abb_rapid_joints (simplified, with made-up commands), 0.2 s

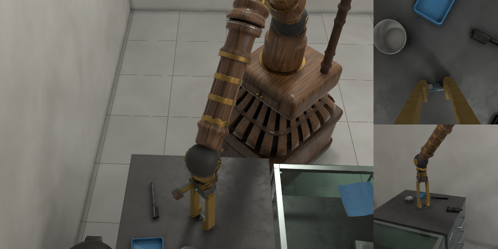R joints -23 40 95 0 45 -155, 855 357 24, 0 0 -100, -3 -100 0, 36. Camera 1306 829 1281, -41 -49 -77, -75 67 -2
MoveAbsJ [-23.2,39.5,95.2,0.0,45.3,-155.0], v10, fine, tool0;
g_MoveTo 36.3;

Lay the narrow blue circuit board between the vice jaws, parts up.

MoveAbsJ [-22.4,39.4,95.7,0.0,44.9,-155.2], v60, fine, tool0;
g_MoveTo 36.2;
